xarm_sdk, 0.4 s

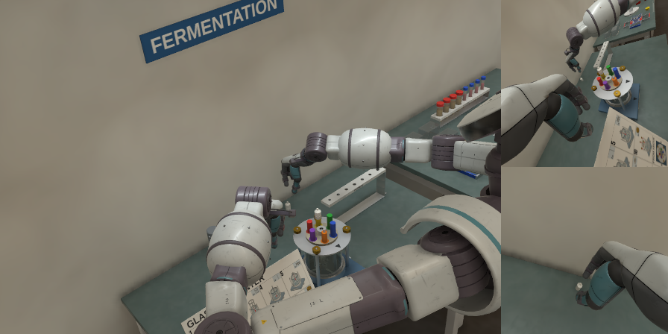R 920 -103 164, 4 17 -99, 98 -18 1, 20, tips 21 30 153, 23 86 155, 8 55 93. L 580 243 332, 0 1 -100, -67 74 1, 30, tips 22 -33 153, 34 -84 155, 9 -83 154. Base. Camera -386 929 1378, 70 -46 -55, -61 -78 -12
right.set_servo_cartesian([919.9, -102.6, 164.3, 179.6, -9.7, 79.6])
right.set_gripper_position(142)
right.move_thumb(20.9, 30.0, 153.1)
right.move_index(22.7, 86.0, 155.0)
right.move_middle(8.4, 54.7, 92.5)
left.set_servo_cartesian([580.3, 243.2, 332.3, 179.6, 0.4, -137.6])
left.set_gripper_position(217)
left.move_thumb(21.5, -32.7, 153.3)
left.move_index(34.1, -83.5, 154.6)
left.move_middle(9.4, -83.5, 154.1)
base.move(0.0, 0.0, 0.0)

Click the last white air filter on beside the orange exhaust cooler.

right.set_servo_cartesian([946.5, -113.4, 133.9, 179.4, -11.5, 61.5])
right.set_gripper_position(140)
right.move_thumb(21.1, 30.2, 153.1)
right.move_index(22.6, 86.1, 155.0)
right.move_middle(8.8, 54.8, 92.9)
left.set_servo_cartesian([580.2, 243.2, 331.9, 179.7, 0.4, -137.6])
left.set_gripper_position(218)
left.move_thumb(21.3, -32.5, 153.3)
left.move_index(33.3, -84.0, 155.1)
left.move_middle(8.8, -83.4, 153.8)
